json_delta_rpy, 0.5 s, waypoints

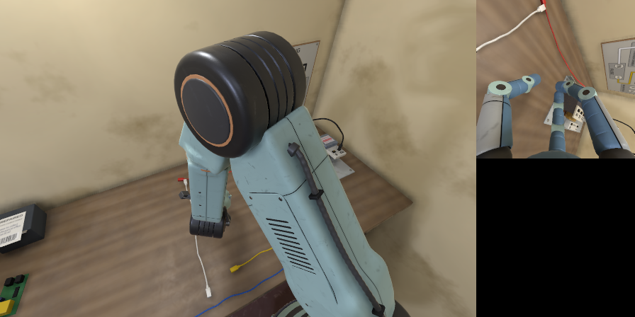R 448 -21 131, 65 -41 -64, 0 -84 54, 26, tips 0 -36 146, 7 4 147, -13 14 153. Base. Head -33 45. Camera 39 165 742, 59 -39 -71, -55 -83 0

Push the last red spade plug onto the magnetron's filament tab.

{"arm": {"position": {"x": 14.7, "y": 4.4, "z": -5.0}, "rotation": {"roll": -6.3, "pitch": 11.4, "yaw": 16.8}, "thumb": {"thumb_x": 0.0, "thumb_y": 0.4, "thumb_z": -0.7}, "index": {"index_x": -0.3, "index_y": -0.1, "index_z": -0.2}, "middle": {"middle_x": 0.0, "middle_y": -0.3, "middle_z": -0.2}}, "base": {"forward": 0.0, "left": -0.1, "turn_left": 0.0}, "head": {"pan": 0.1, "tilt": 0.0}}
